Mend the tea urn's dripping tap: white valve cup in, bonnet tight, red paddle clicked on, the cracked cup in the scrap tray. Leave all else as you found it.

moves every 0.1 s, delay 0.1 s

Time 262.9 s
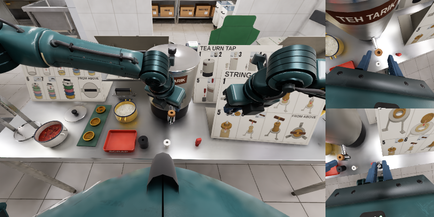C548 R556584324500592540600500500015e624544275 L509594334523591534583500444047e423526310 E500548

R507499498500502500500
hold
hold
L501506502500500500497
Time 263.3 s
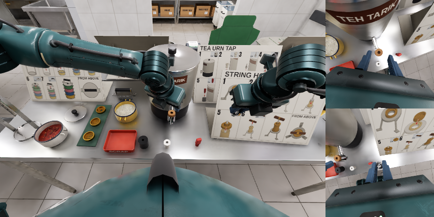C548 R559583323501592539600500498015e627544271 L509594334523591534583500445047e423526310 E500548

L502513503
L502521504e506510503
L502526505e506511503
L502523503
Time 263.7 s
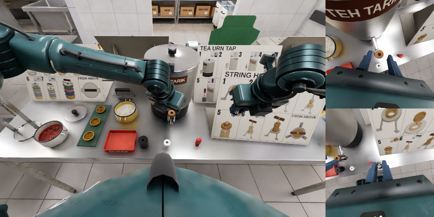C548 R559584323501592539600500498015e626544271 L510601335523591534583500445044e424529310 E500548

L501516501
L500508500
hold
hold
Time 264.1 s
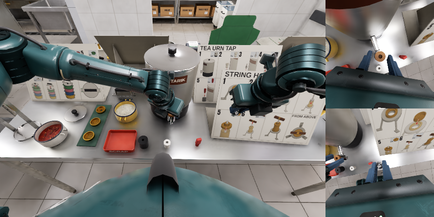C548 R559583323501592539600500498015e626544271 L510607336523591534583500444044e426533311 E500548

L500500500500500500481
hold
hold
hold
hold
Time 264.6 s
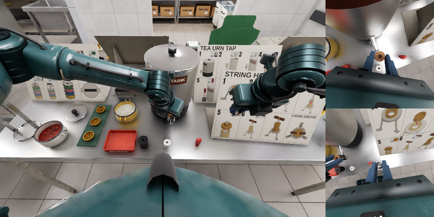C548 R559583323501592539600500498015e626544271 L511607336523591534583500444028e426533311 E500548

hold
L500502501500500500496
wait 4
L500496501
L500490500
L500483500
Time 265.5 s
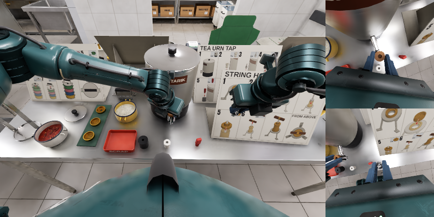C548 R559583323501592539600500498015e626544271 L510606336523591534583500444028e426532311 E500548

L499480500
L495477499
L488476497500498500500
L470489494500493500500
